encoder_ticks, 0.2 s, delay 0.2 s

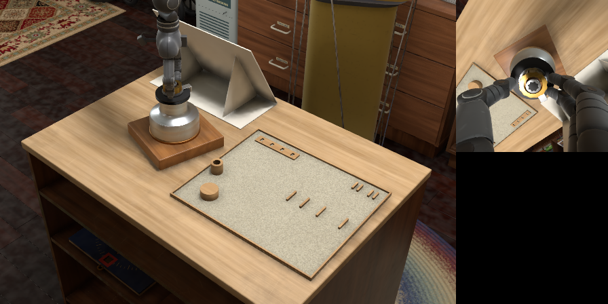R joints 112 66 -125 114 -73 1 -57, 633 -490 210, 0 -1 -100, -98 -21 0, 61, tips 0 -42 177, 15 41 178, -15 41 178. Torso joints 836. Base. Camera 2101 -10 1175, -77 -16 -62, -21 98 0
3319,2803,621,3341,1217,2063,1395,61,0,-42,177,15,41,178,-15,41,178,836,0,0,2048

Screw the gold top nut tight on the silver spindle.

3334,2797,601,3343,1224,2067,887,61,0,-43,177,15,41,178,-15,41,178,835,0,0,2048
